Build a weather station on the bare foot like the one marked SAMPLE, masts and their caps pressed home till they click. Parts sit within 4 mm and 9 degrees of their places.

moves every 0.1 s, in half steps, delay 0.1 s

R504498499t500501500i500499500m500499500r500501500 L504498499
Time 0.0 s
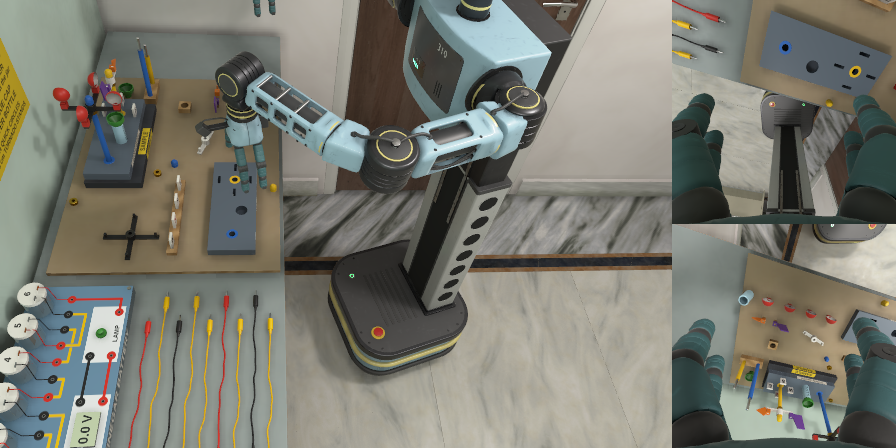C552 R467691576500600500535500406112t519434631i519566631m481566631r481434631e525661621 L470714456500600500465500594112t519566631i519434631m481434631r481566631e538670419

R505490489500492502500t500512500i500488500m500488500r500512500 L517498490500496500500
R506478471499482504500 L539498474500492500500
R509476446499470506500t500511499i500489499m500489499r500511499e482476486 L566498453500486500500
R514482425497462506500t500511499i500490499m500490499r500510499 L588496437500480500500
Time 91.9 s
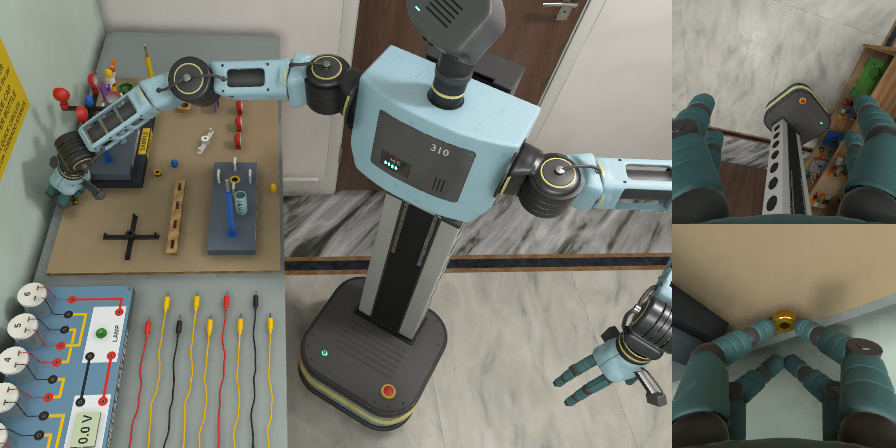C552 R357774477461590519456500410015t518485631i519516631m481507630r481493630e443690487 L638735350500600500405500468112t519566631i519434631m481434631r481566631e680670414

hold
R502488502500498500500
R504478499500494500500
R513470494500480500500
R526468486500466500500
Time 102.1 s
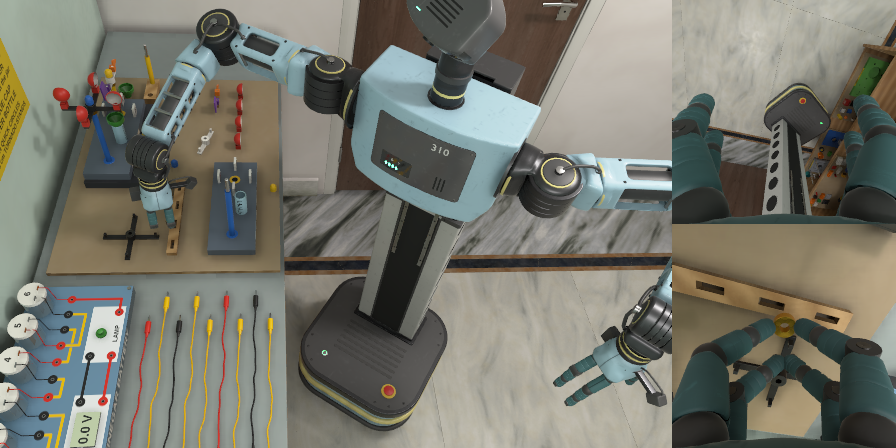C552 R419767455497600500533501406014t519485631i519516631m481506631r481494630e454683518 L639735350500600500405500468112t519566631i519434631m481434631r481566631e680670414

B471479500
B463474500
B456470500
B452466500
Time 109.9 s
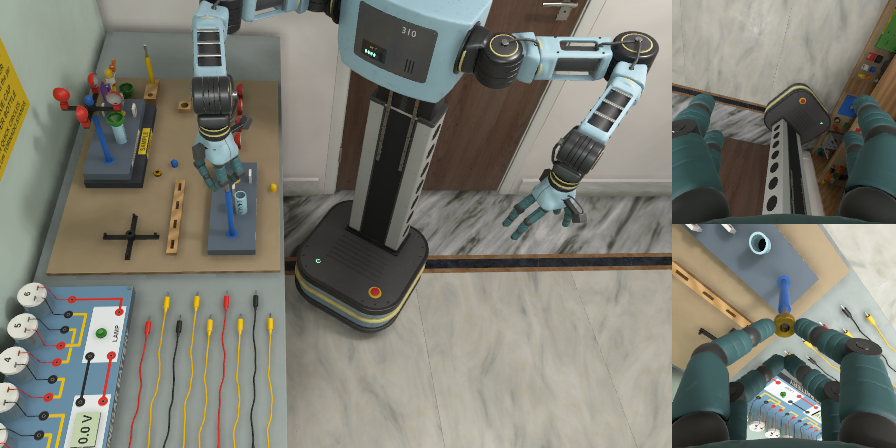C552 R457722449498600497575499434014t519485631i519516631m481506631r481494630e453670528 L632735442500600500405500468112t519566631i519434631m481434631r481566631e673670506

R501536504
R501540504
R499534504
R499528504
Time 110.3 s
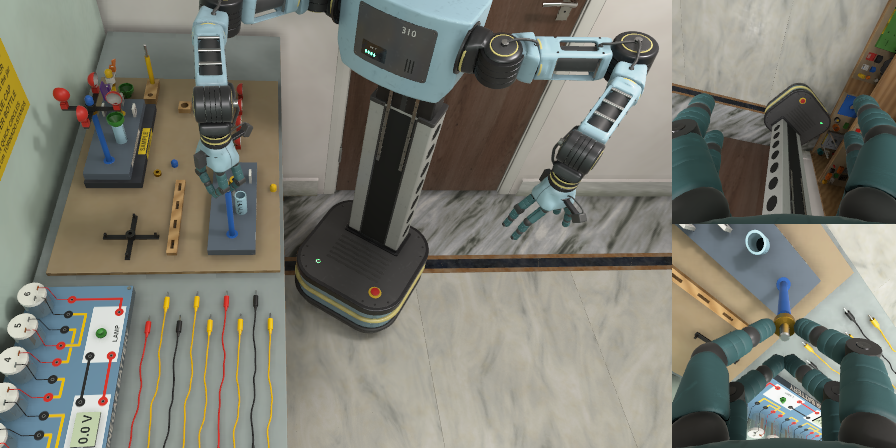C552 R457728449498600497575499434014t519485631i519516631m481506631r481494630e452672527 L632735442500600500405500468112t519566631i519434631m481434631r481566631e673670506

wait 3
Rt500503499i500494498m500495498r500505498
Rt500501499i500498499m500498499r500502499
Rt500499500i500501500m500501500r500499500
Rt500497500i500503500m500503500r500497500
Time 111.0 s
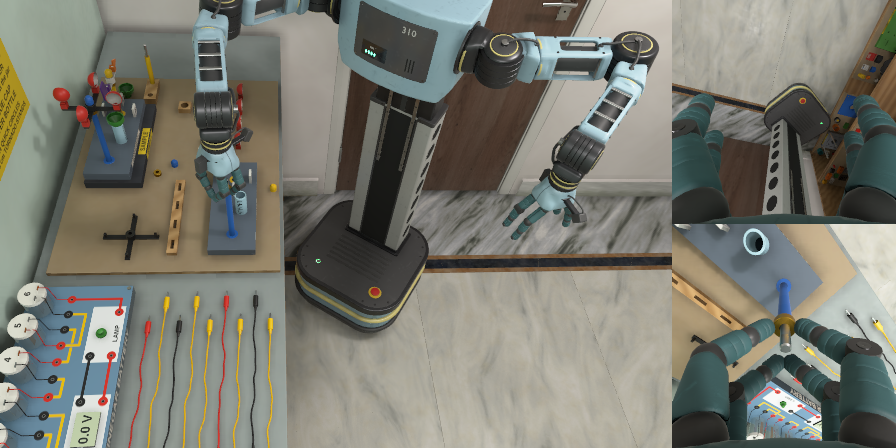C552 R457731449499600497575499434017t519484631i519517631m481507631r481493631e452674528 L632735442500600500405500468112t519566631i519434631m481434631r481566631e673670506

Rt500495500i500505500m500505500r500495500
Rt500483500i500517500m500522500r500479500
Rt500481500i500520500m500527500r500474500
Rt500486500i500513500m500522500r500478500
Rt500494500
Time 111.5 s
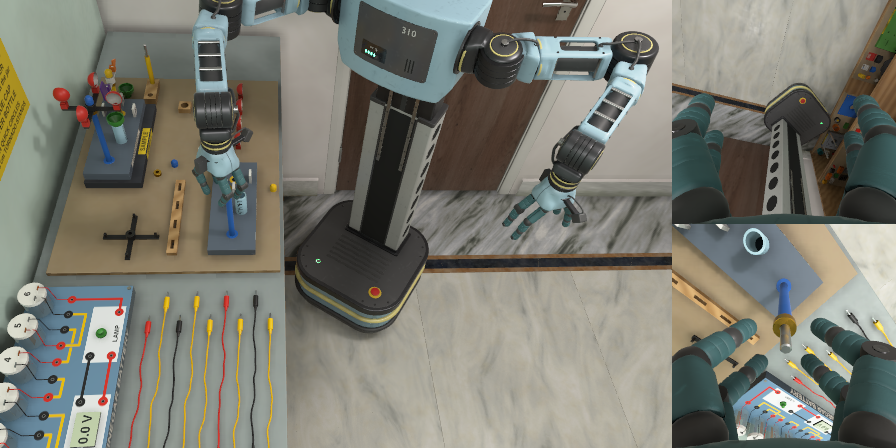C552 R457731449498600497575499434050t519467631i519533631m481528631r481473631e452674528 L632735442500600500405500468112t519566631i519434631m481434631r481566631e673670506

hold
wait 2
R500496502m500501500
R500484502
R500468502
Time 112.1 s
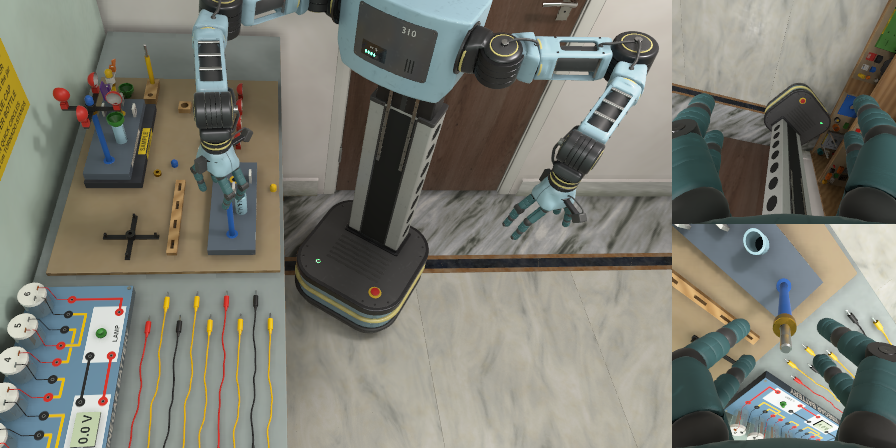C552 R457731449498600497575499434055t519464631i519535631m481535631r481465631e452674528 L632735442500600500405500468112t519566631i519434631m481434631r481566631e673670506

R499452504
R499442506e504468501
R491438519500498502500
R483440537498494502500
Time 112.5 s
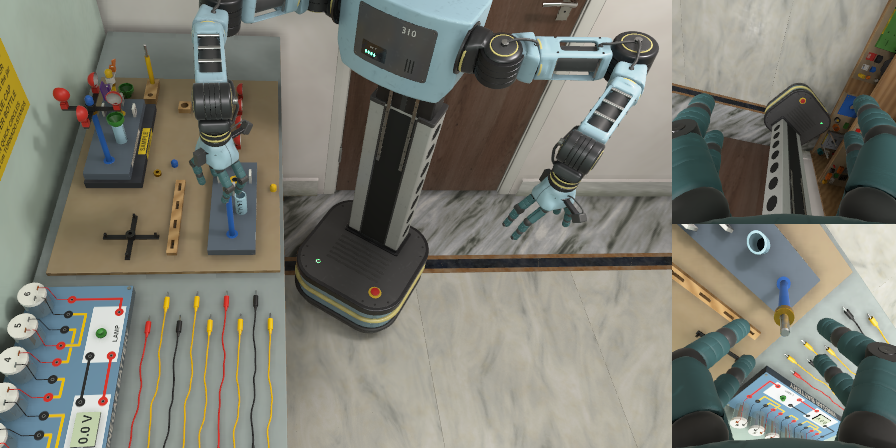C552 R457724449498600497575499434055t519464631i519535631m481536631r481465631e452671528 L632735442500600500405500468112t519566631i519434631m481434631r481566631e673670506

R465456569498490502500
R453476597498488502500
R441494615498488502500
R438504622496488503500
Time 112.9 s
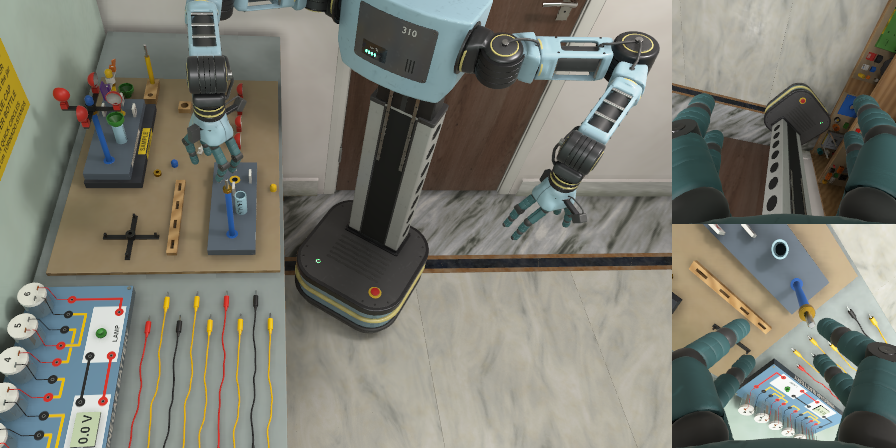C552 R452716458497600496578500438055t519464631i519535631m481536631r481465631e446666537 L632735442499600500405500468112t519566631i519434631m481434631r481566631e673670506

R438508624496486503500
R440510623498486500500
R440512623498486500500
R440512623498486502500
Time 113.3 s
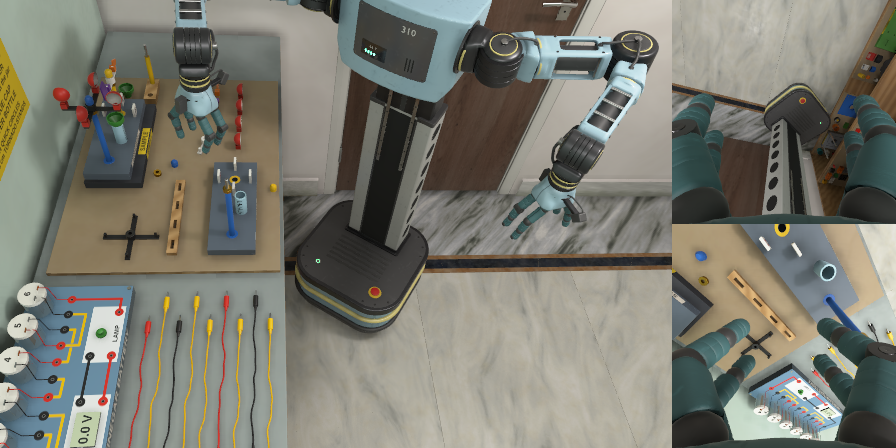C552 R442717478496600492583499444055t519464631i519535631m481536631r481465631e438669558 L632735442500600500405500468112t519566631i519434631m481434631r481566631e673670506

R438512624498486502500
R438510624498486502500
R436510622498488502500
R434512620498488502500
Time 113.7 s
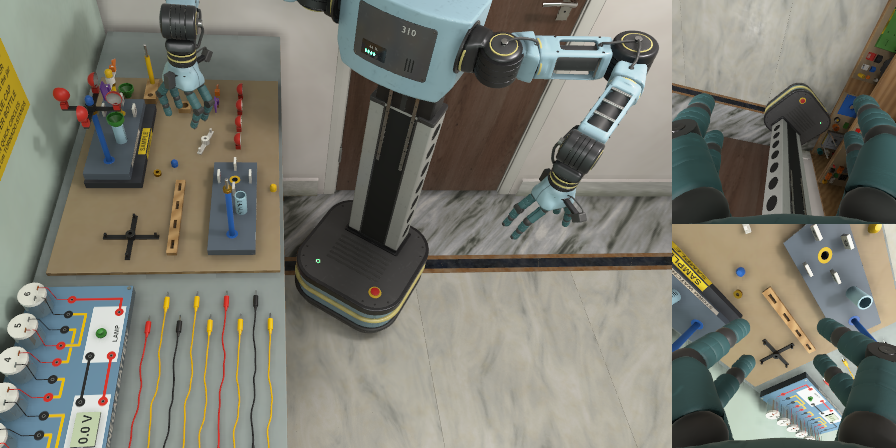C552 R432719498495599490587499451055t519464631i519535631m481536631r481465631e436673579 L632735442500600500405500468112t519566631i519434631m481434631r481566631e673670506

R429512617498488502500
R425512613498486502500
R420512610498486502500
R416510608496486503500
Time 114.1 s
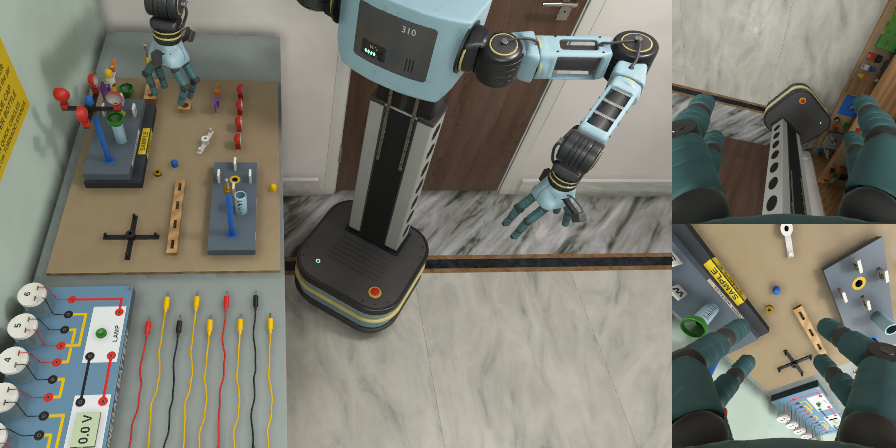C552 R420721517495599488591499457055t519464631i519535631m481536631r481465631e440678597 L632735442500600500405500468112t519566631i519434631m481434631r481566631e673670506

R413510605496488503500
R411510603496488503500e528518545
R409510601499488504500e523516533
R409510599499486504500e517516522
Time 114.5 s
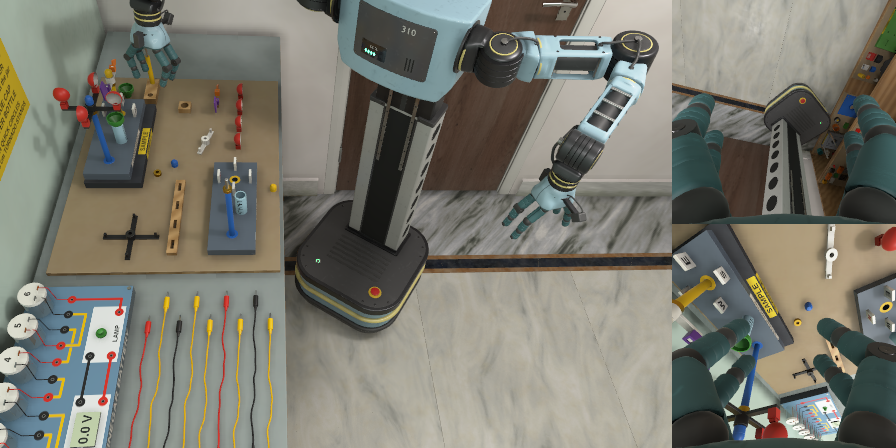C552 R405723535496599485594499465055t519464631i519535631m481536631r481465631e446681608 L632735442500600500405500468112t519566631i519434631m481434631r481566631e673670506

R409510599496486503500
R408512597496486503500
R409516599496488503500
R410522597497488505500
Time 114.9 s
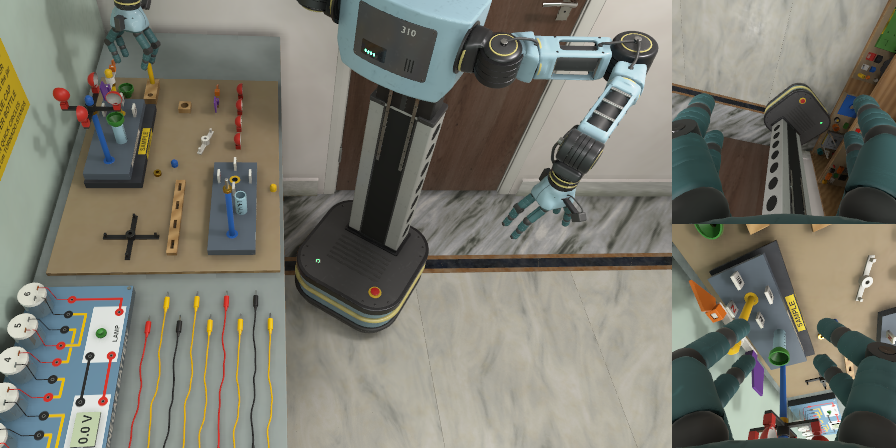C552 R390725551496598482596499473055t519464631i519535631m481536631r481465631e448683611 L632735442500600500405500468112t519566631i519434631m481434631r481566631e673670506

R416538592499488504500
R423558583499490504500
R437584567
R452604549500498502500
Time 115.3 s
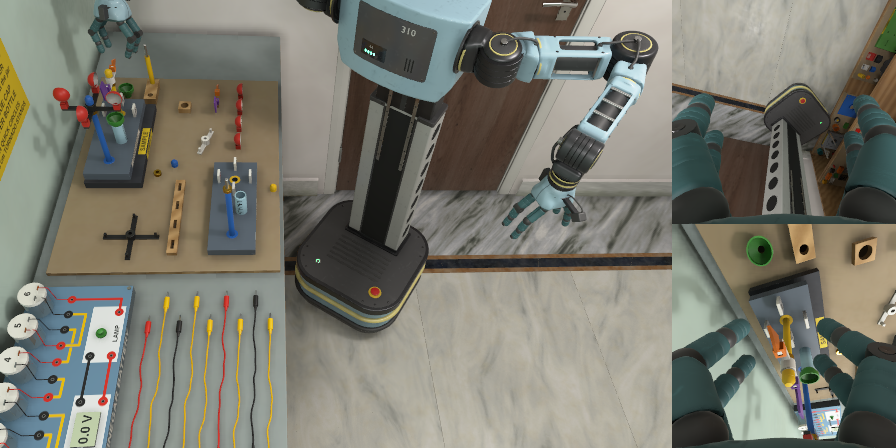C552 R376731567497598480598499480055t519464631i519535631m481536631r481465631e447682609 L632735442500600500405500468112t519566631i519434631m481434631r481566631e673670506

R472616530
R484614516
R495604509
R498590502
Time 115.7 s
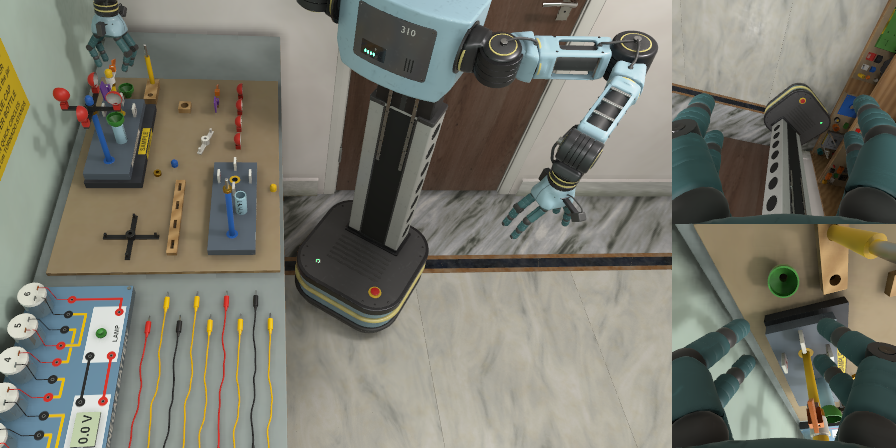C552 R369749573497598479598499481055t519464631i519535631m481536631r481465631e444682604 L632735442500600500405500468112t519566631i519434631m481434631r481566631e673670506

R500570502
R502552500
R502532500
R502514500
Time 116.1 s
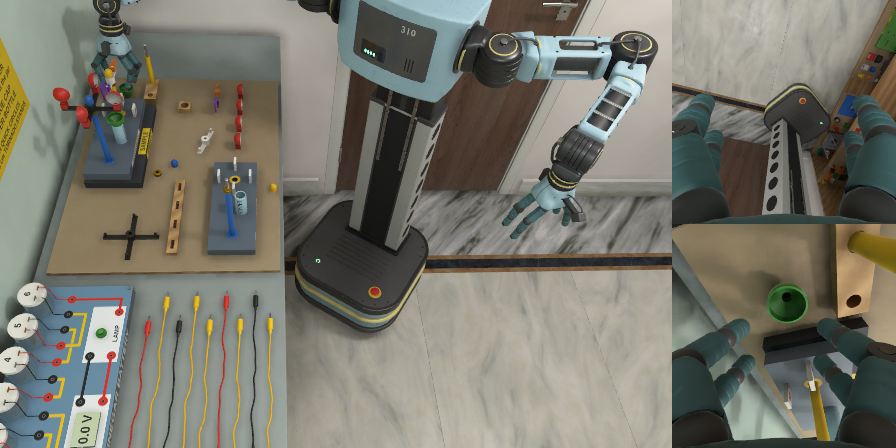C552 R369762574497598480598499481055t519464631i519535631m481536631r481465631e441684600 L632735442500600500405500468112t519566631i519434631m481434631r481566631e673670506

hold
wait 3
R502498500
R504498497
hold
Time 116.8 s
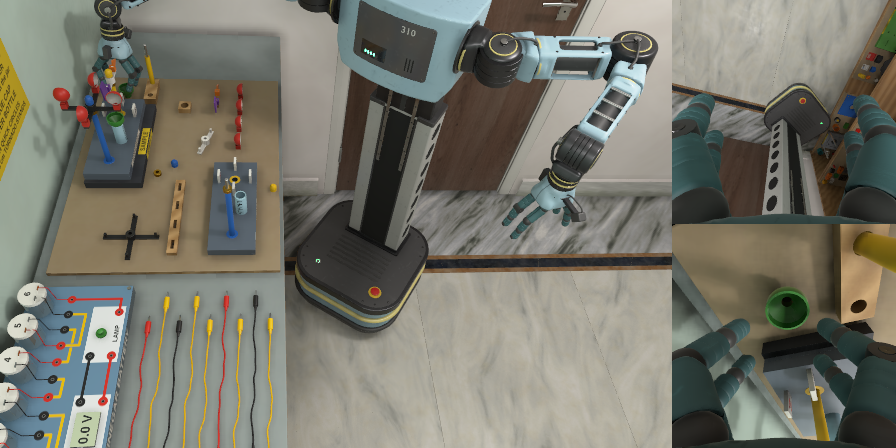C552 R369764573496598480598500481055t519464631i519535631m481536631r481465631e441684599 L632735442500600500405500468112t519566631i519434631m481434631r481566631e673670506

R504498499
hold
hold
R504514501
R506530501
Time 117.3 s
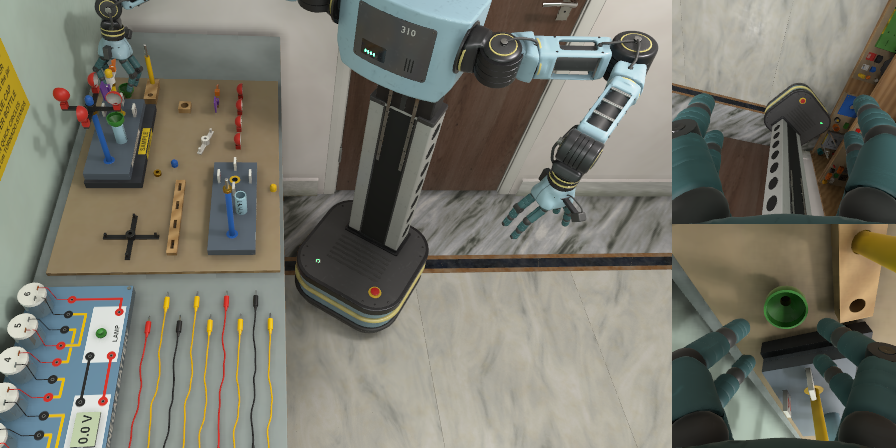C552 R369764573496598480598500481055t519464631i519535631m481536631r481465631e441684599 L632735442500600500405500468112t519566631i519434631m481434631r481566631e673670506

R506538501
R505532503500500502500
R502520502
hold
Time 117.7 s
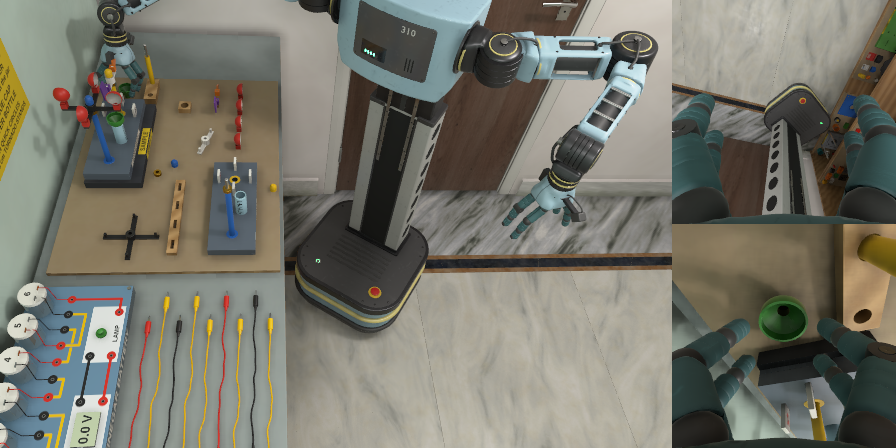C552 R370769573496598480598500481055t519464631i519535631m481536631r481465631e441685598 L632735442500600500405500468112t519566631i519434631m481434631r481566631e673670506

hold
hold
hold
Rt500505500i500495500m500495500r500505500
hold
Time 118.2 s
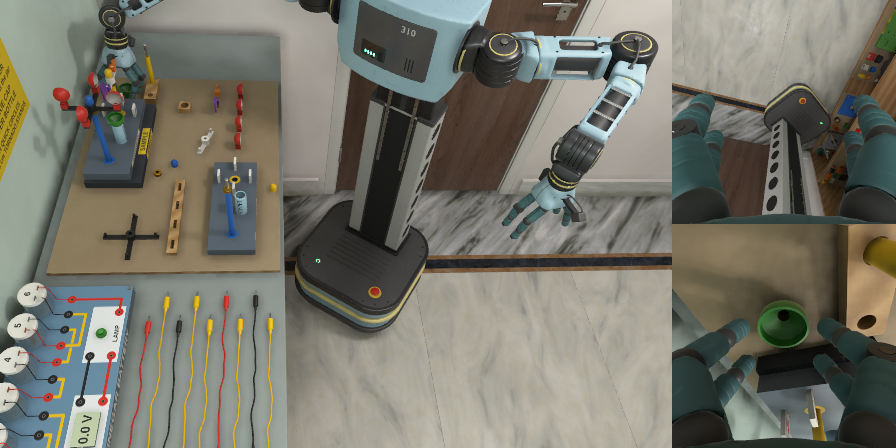C552 R370771573495598480598501481055t519464631i519535631m481536631r481465631e441685597 L632735442500600500405500468112t519566631i519434631m481434631r481566631e673670506

Rt500505500i500495500m500495500r500505500
Rt500505500i500495500m500495500r500505500
Rt500505500i500495500m500495500r500505500
Rt500505500i500495500m500495500r500505500
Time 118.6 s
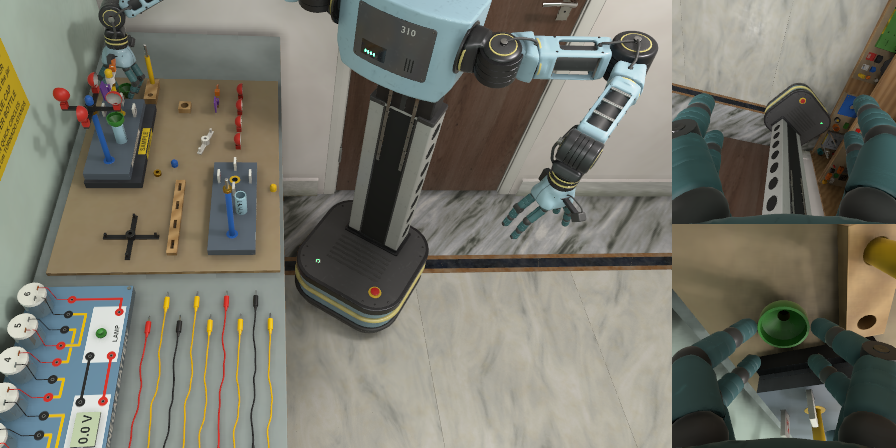C552 R370771573495598480598501481042t519471631i519530631m481530631r481470631e441685597 L632735442500600500405500468112t519566631i519434631m481434631r481566631e673670506

Rt500505500i500495500m500495500r500505500
Rt500499500i500501500m500495500r500505500
Rt500499500m500495500r500505500
Rm500495500r500505500
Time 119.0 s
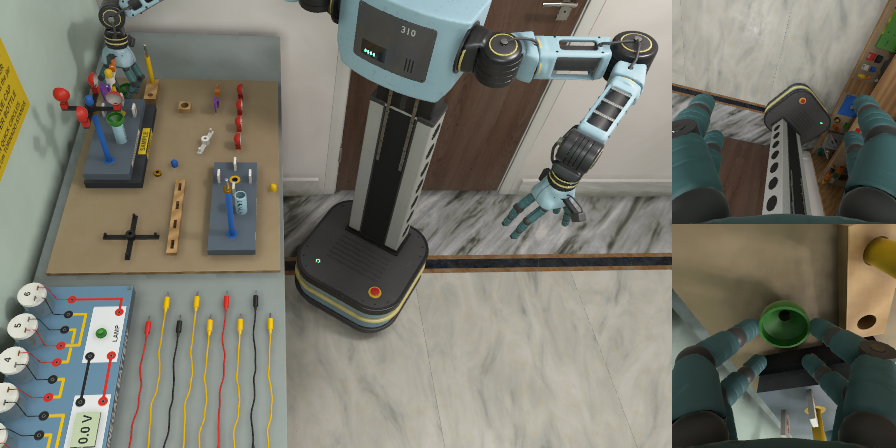C552 R370771573495598480598501481040t519473631i519529631m481524631r481476631e441685597 L632735442500600500405500468112t519566631i519434631m481434631r481566631e673670506

Ri500499500m500495500r500505500
Rm500495500r500505500
Rm500495500r500505500
Rm500495500r500505500
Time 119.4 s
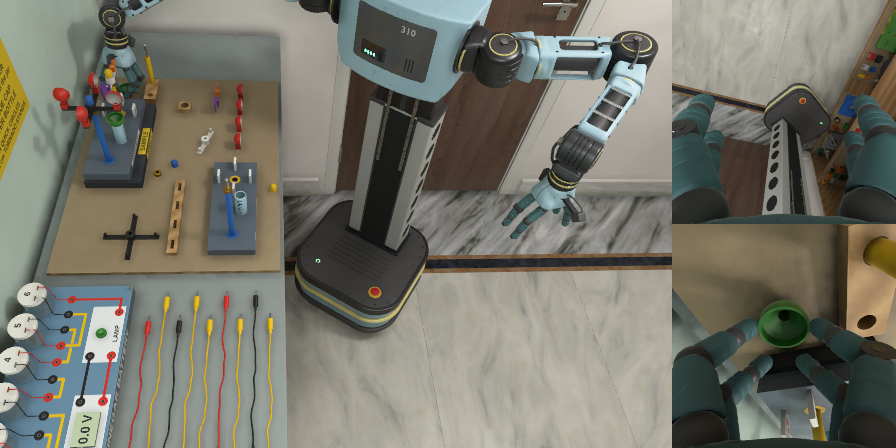C552 R370771573495598480598501481040t519472631i519529631m481518631r481482631e441685597 L632735442500600500405500468112t519566631i519434631m481434631r481566631e673670506

Rm500495500r500505500
Rm500495500r500505500
Rm500495500r500505500
Rm500495500r500505500
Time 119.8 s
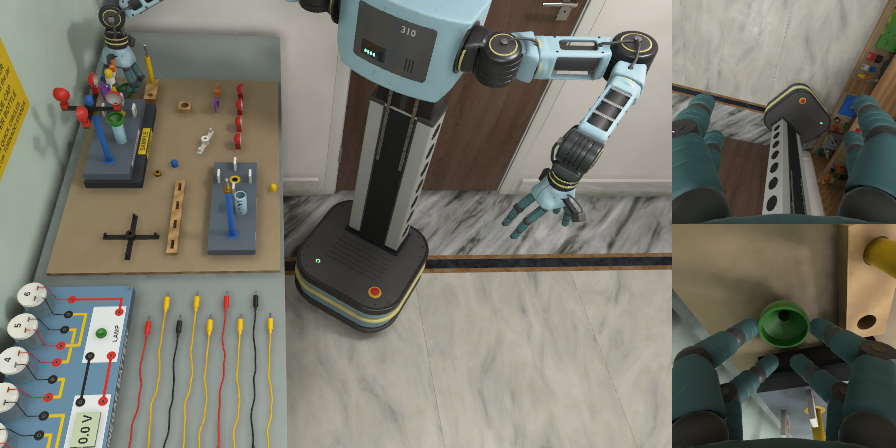C552 R370771573495598480598501481040t519472631i519529631m481513631r481488631e441685597 L632735442500600500405500468112t519566631i519434631m481434631r481566631e673670506

Rm500495500r500505500
Rm500495500r500505500
Rt500501500m500497500r500503500
Rt500504499i500494499m500496498r500504498
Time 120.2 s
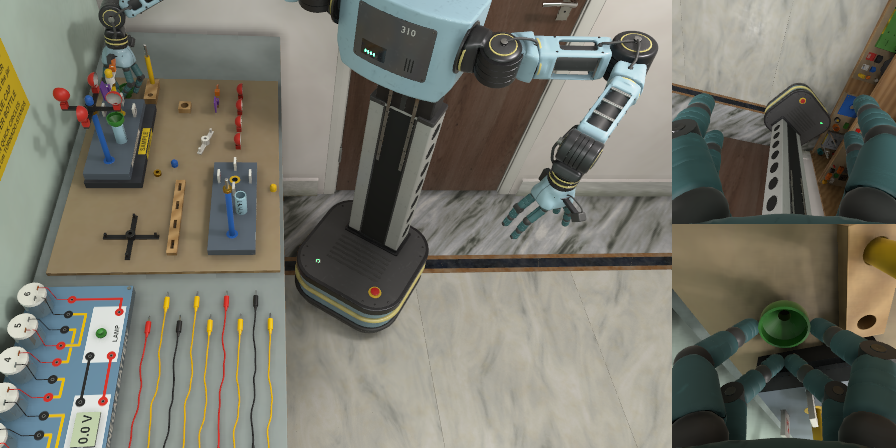C552 R370771573495598480598501481040t519472631i519529631m481507631r481493631e441685597 L632735442500600500405500468112t519566631i519434631m481434631r481566631e673670506

Rt500508498i500489497m500491495r500508495
Rt500509498i500486497m500488494r500511494
R504488499
R506470499t500509498i500486497r500511495
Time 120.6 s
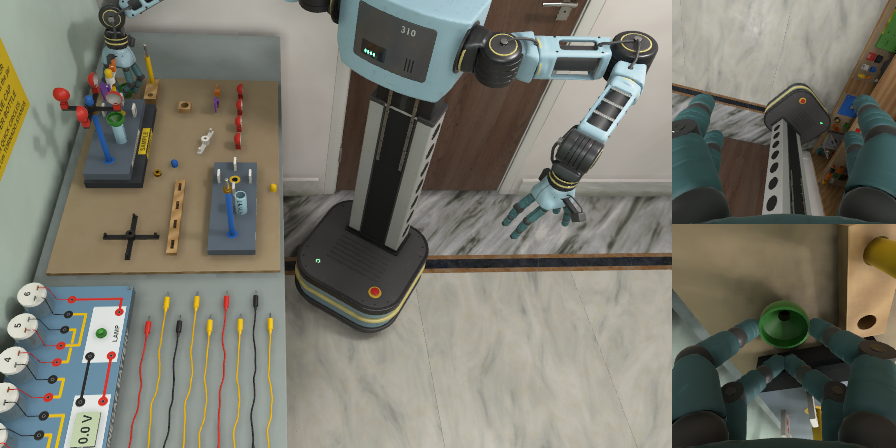C552 R370771573496598480598501481036t519474631i519527631m481506630r481494630e441685597 L632735442500600500405500468112t519566631i519434631m481434631r481566631e673670506

R519450493
R540434484
R569430472
R594436463
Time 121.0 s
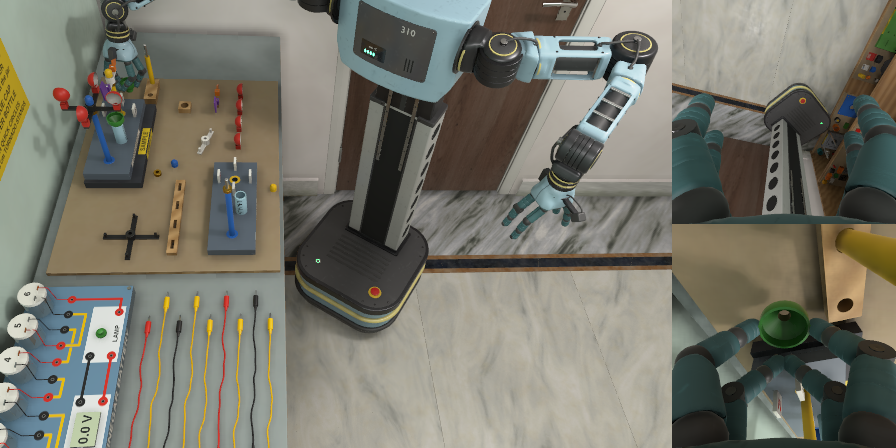C552 R374763572496598480598501481036t519474631i519527631m481506630r481494630e443683604 L631735442500600500405500468112t519566631i519434631m481434631r481566631e673670506

R611450454498498500500
R620466451498496498500e555500565
R622476451500488498500
R622482451500474498500
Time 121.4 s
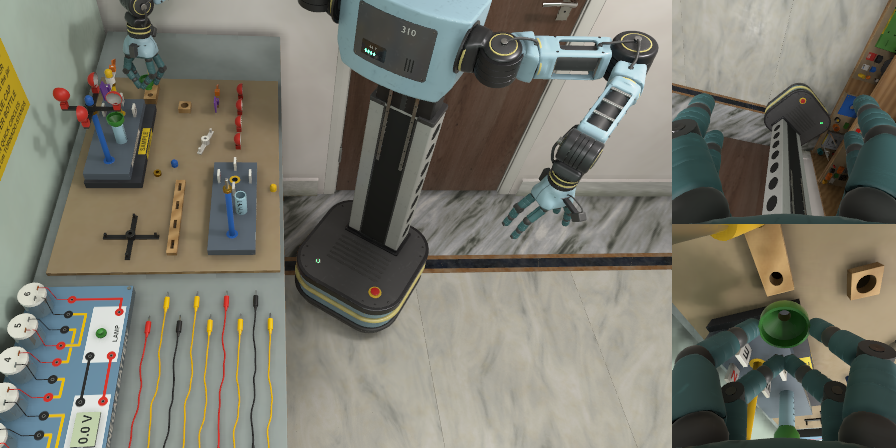C552 R391755564495598480598501482036t519474631i519527631m481506630r481494630e453682617 L632735442500600500405500468112t519566631i519434631m481434631r481566631e673670506

R620486451500460498500
R621488453499452496500
R621488455499450496500e523498517
R619486455499450496500e518500516
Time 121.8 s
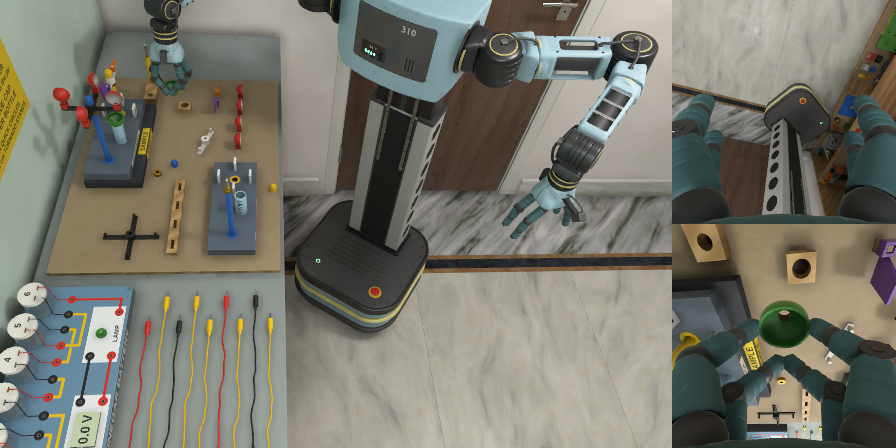C552 R411752556499598480600502503036t519474631i519527631m481506630r481494630e459681624 L632735442500600500405500468112t519566631i519434631m481434631r481566631e673670506

R618486451499450496500e512502511
R616488448499450496500
R609488441499450496500
R604488431500450498500
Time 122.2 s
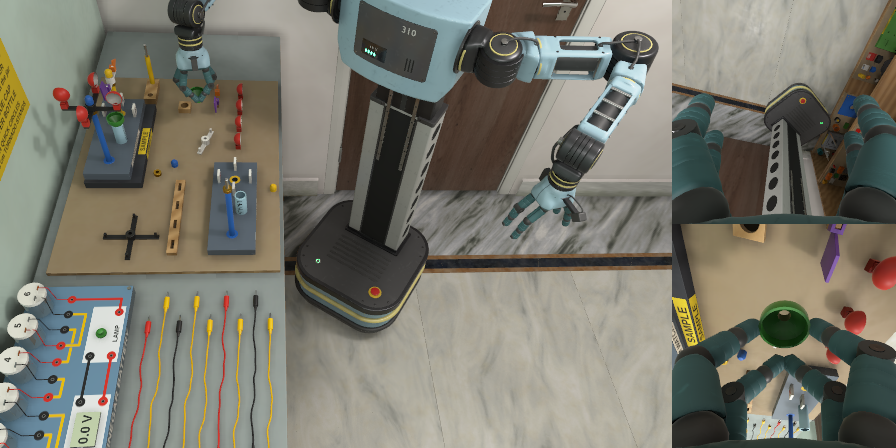C552 R430750548505598480595501531036t519474631i519527631m481506630r481494630e462681626 L632735442500600500405500468112t519566631i519434631m481434631r481566631e673670506

R594486422500450498500
R583486414500450498500
R572486405499450496500
R559486399500450498500
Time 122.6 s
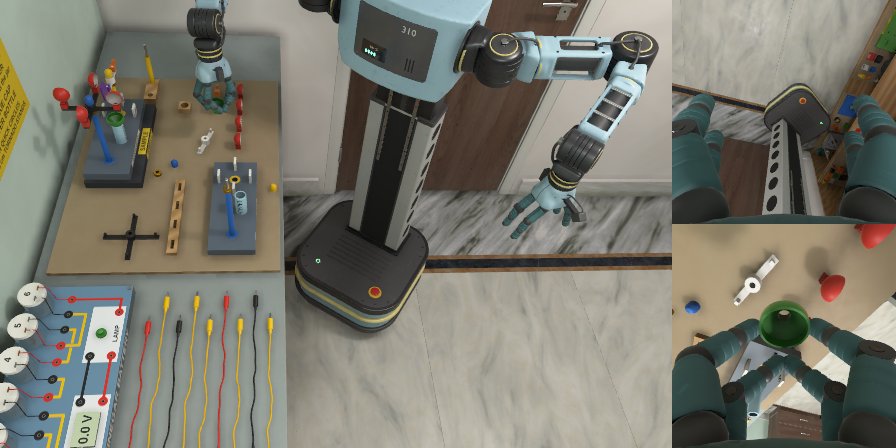C552 R446748535510598483583501556036t519474631i519527631m481506630r481494630e455680620 L632735442500600500405500468112t519566631i519434631m481434631r481566631e673670506

R550486396500450498500
R542486393498452498500
R540486392498452498500
R538486392498452500500e454500373
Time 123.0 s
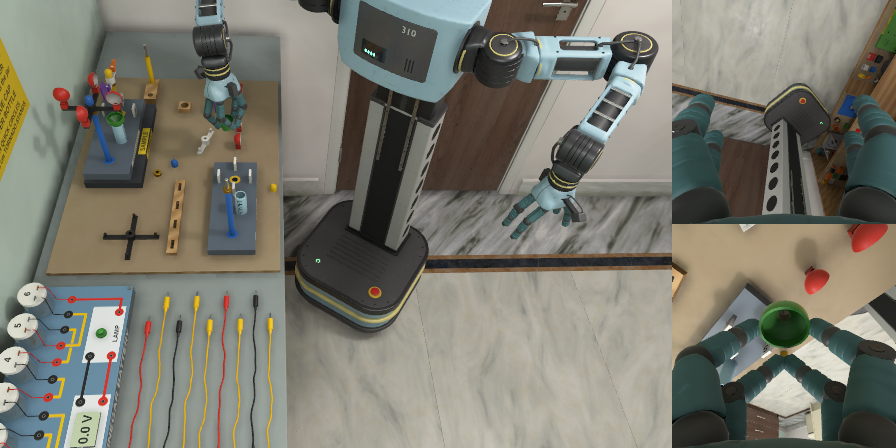C552 R454745517516598487563500578036t519474631i519527631m481506630r481494630e443681602 L632735442500600500405500468112t519566631i519434631m481434631r481566631e673670506

R536484392498452500500e464494370
R534484394498452500500
R534486394498452500500
R534486394498452500500
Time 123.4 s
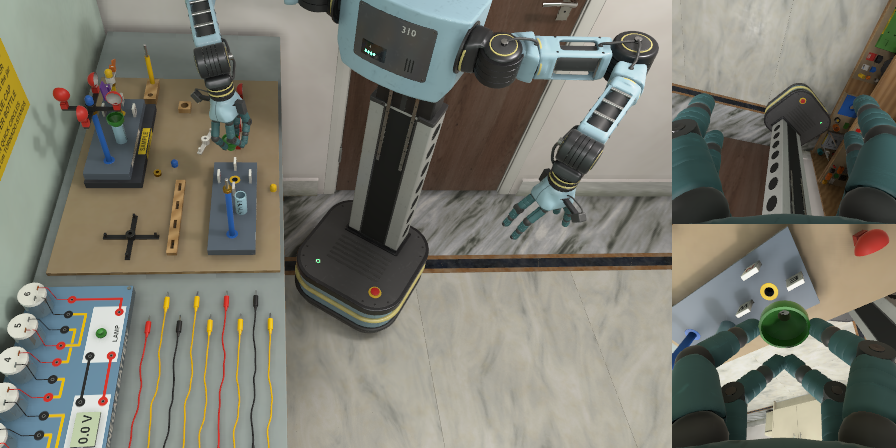C552 R460743499519598492539500592036t519474631i519527631m481506630r481494630e436681581 L632735442500600500405500468112t519566631i519434631m481434631r481566631e673670506

R534486394498452500500
R532488397498452500500
R529494405498456500500
R525506418498462500500
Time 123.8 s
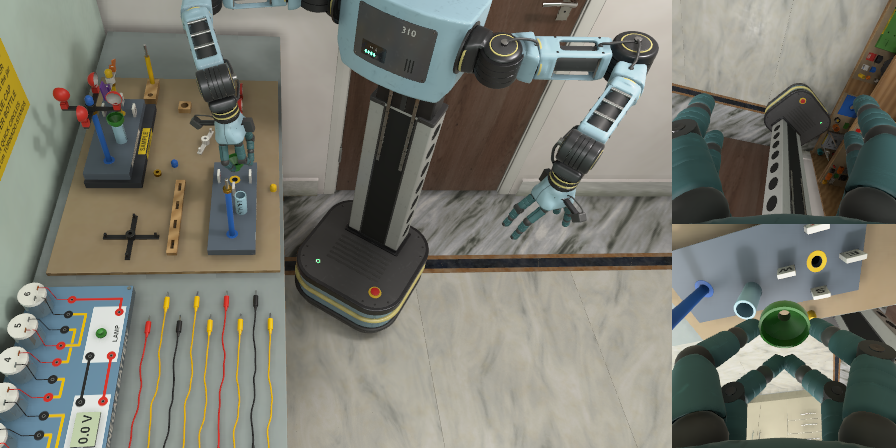C552 R465741481521598498511500599036t519474631i519527631m481506630r481494630e437681559 L632735442500600500405500468112t519566631i519434631m481434631r481566631e673670506

R516518441498470500500
R510530466498480500500
R502528488
R500520498498496500500
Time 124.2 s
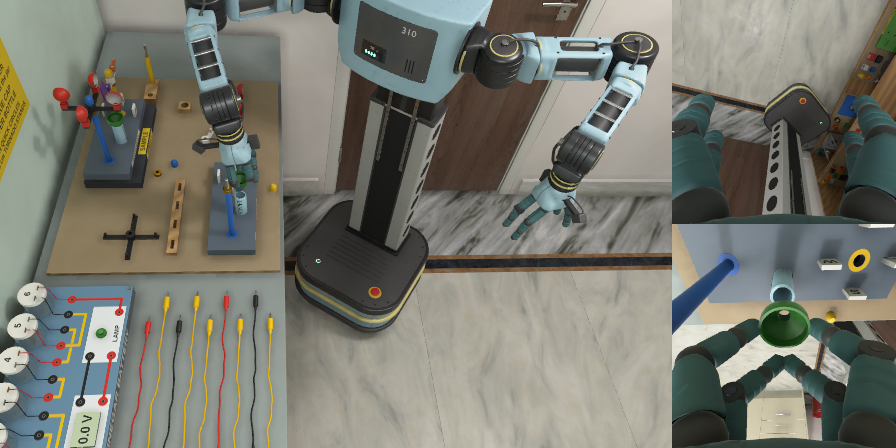C552 R468744471521598502494500600036t519474631i519527631m481506630r481494630e441682545 L632735442500600500405500468112t519566631i519434631m481434631r481566631e673670506

R498508502
hold
hold
hold
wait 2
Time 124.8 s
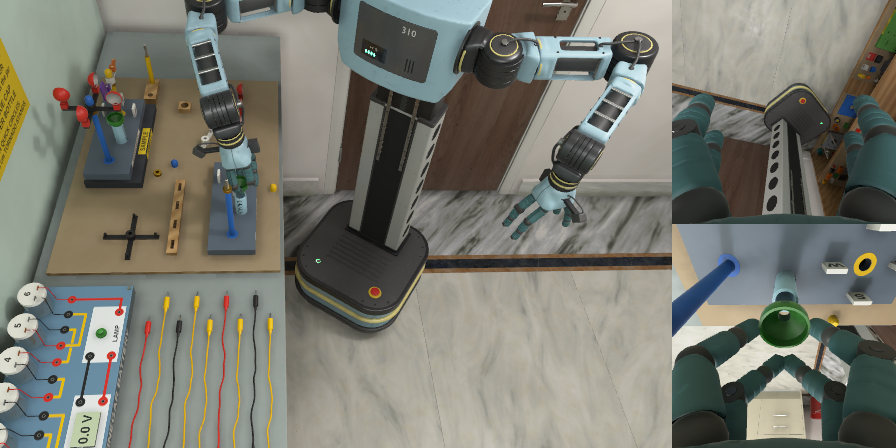C552 R468746471521598501493500600036t519474631i519527631m481506630r481494630e441683545 L632735442500600500405500468112t519566631i519434631m481434631r481566631e673670506

R497500505
hold
hold
R499498504
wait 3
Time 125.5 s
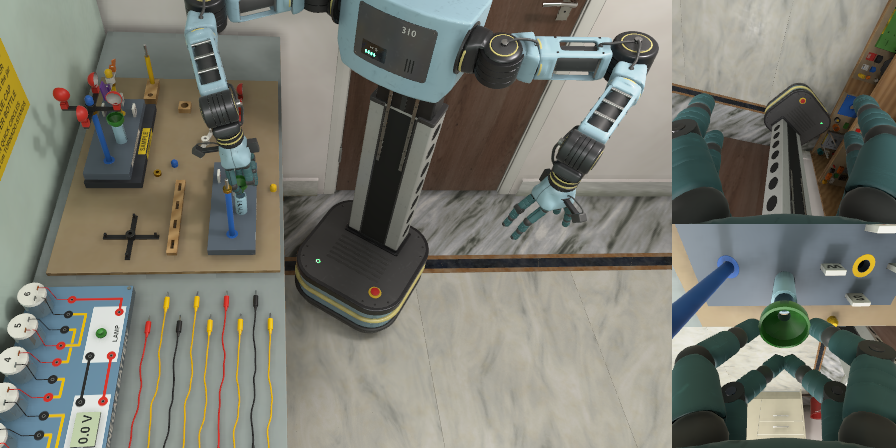C552 R468746471521598501493500600036t519474631i519527631m481506630r481494630e441683545 L632735442500600500405500468112t519566631i519434631m481434631r481566631e673670506

R503508504500500502500
R505516503501500504500
R505520503501500506500
R504518501501500506500
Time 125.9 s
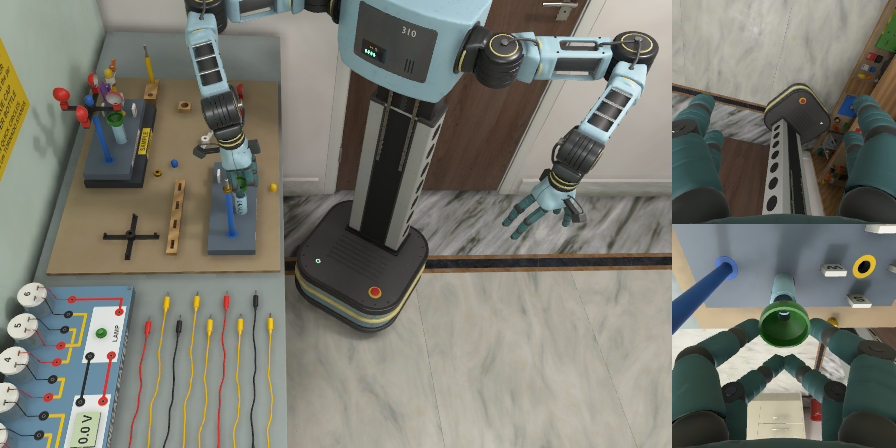C552 R468747471519598501494500600036t519474631i519527631m481506630r481494630e441683545 L632735442500600500405500468112t519566631i519434631m481434631r481566631e673670506

R502516502
R500514502
R498510502
R499508504
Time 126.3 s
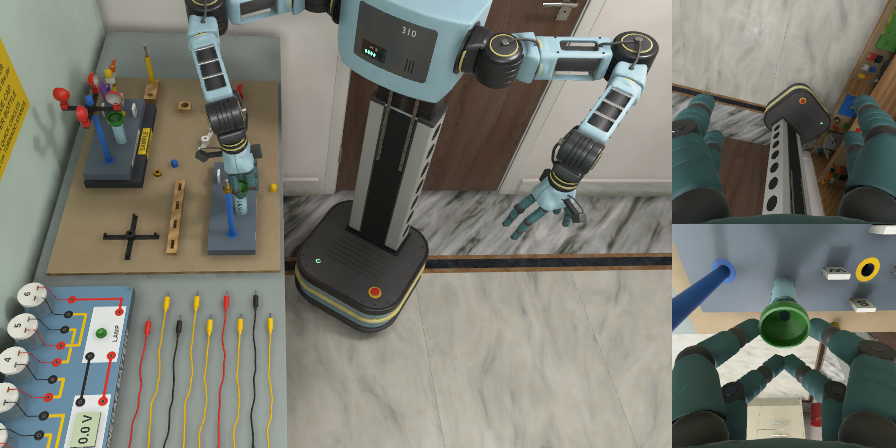C552 R468750471517599502493499600036t519474631i519527631m481506630r481494630e442684544 L632735442500600500405500468112t519566631i519434631m481434631r481566631e673670506

hold
hold
R500500502
hold
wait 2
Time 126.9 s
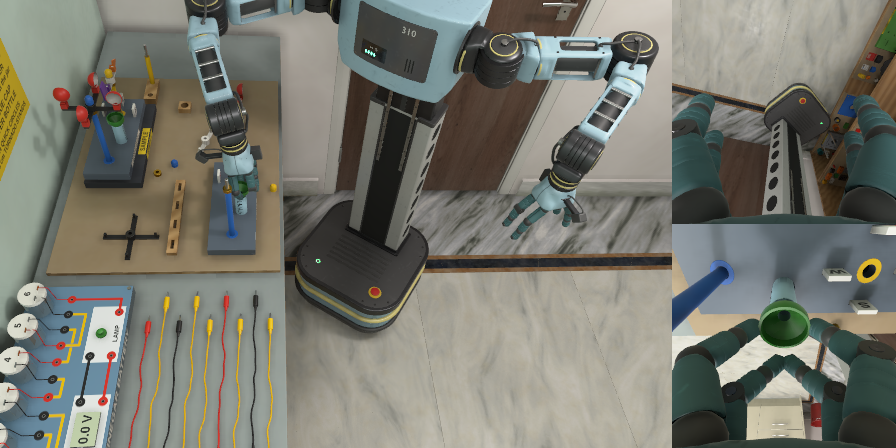C552 R468751471517599502494499600036t519474631i519527631m481506630r481494630e442685544 L632735442500600500405500468112t519566631i519434631m481434631r481566631e673670506

R500508502
R501514504
R501514504
R498508502
